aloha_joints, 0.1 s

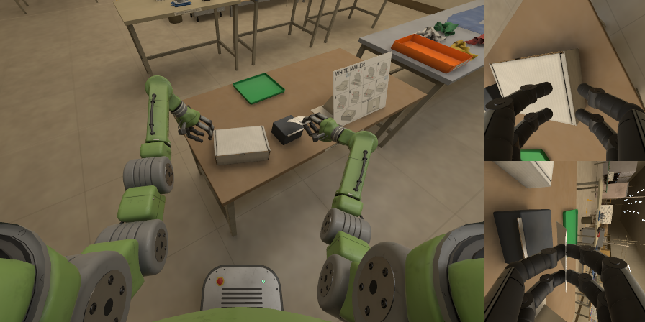R joints 26 6 40 56 79 -75 -42, 711 -289 174, 81 45 -37, 33 19 93, 0, tips 19 -3 145, 18 7 145, -18 6 146, -18 -3 145. L joints 7 32 41 31 76 -132 -46, 651 156 153, 3 -45 -89, 8 89 -45, 30, tips 18 23 147, 18 -22 146, -18 -22 146, -18 23 147. Torso joints 709. Base. Head 0 55. Camera 107 0 745, 57 0 -82, 0 -100 0
[0.127, 0.558, 0.723, 0.541, 1.322, -2.297, -0.807, 0.24, 0.018, 0.023, 0.147, 0.018, -0.022, 0.146, -0.018, -0.022, 0.146, -0.018, 0.023, 0.147, 0.451, 0.113, 0.699, 0.979, 1.378, -1.317, -0.731, 0.00, 0.019, -0.003, 0.145, 0.018, 0.007, 0.145, -0.018, 0.006, 0.146, -0.018, -0.003, 0.145, 0.709, 0.000, 0.000, 0.000, 0.000, 0.961]

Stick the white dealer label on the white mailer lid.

[0.127, 0.560, 0.721, 0.541, 1.321, -2.296, -0.808, 0.24, 0.018, 0.023, 0.147, 0.018, -0.023, 0.147, -0.018, -0.023, 0.147, -0.018, 0.023, 0.147, 0.449, 0.115, 0.719, 0.985, 1.375, -1.338, -0.698, 0.00, 0.019, 0.024, 0.126, 0.018, -0.033, 0.115, -0.018, -0.035, 0.113, -0.018, 0.034, 0.114, 0.709, 0.000, 0.000, 0.000, 0.001, 0.961]
